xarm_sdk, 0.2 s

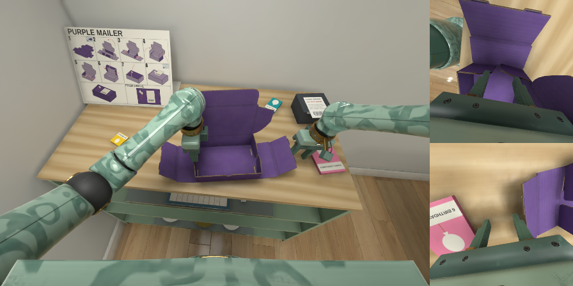R 472 -297 824, 0 19 -98, -7 98 19, 48. L 458 66 875, 0 0 -100, 100 -2 0, 50. Base. Head 0 55. Camera 125 0 1398, 57 0 -82, 0 -100 0
right.set_servo_cartesian([471.8, -296.8, 824.2, 169.3, 0.6, -176.2])
right.set_gripper_position(372)
left.set_servo_cartesian([458.1, 65.8, 874.9, 179.9, 0.1, 88.7])
left.set_gripper_position(390)
base.move(0.0, 0.0, 0.0)
head.move(0.1, 55.1)

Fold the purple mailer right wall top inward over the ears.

right.set_servo_cartesian([470.4, -273.5, 829.3, 162.9, 0.4, -176.3])
right.set_gripper_position(373)
left.set_servo_cartesian([458.4, 66.5, 869.1, 180.4, 0.2, 88.7])
left.set_gripper_position(393)
base.move(-0.1, 0.0, 0.0)
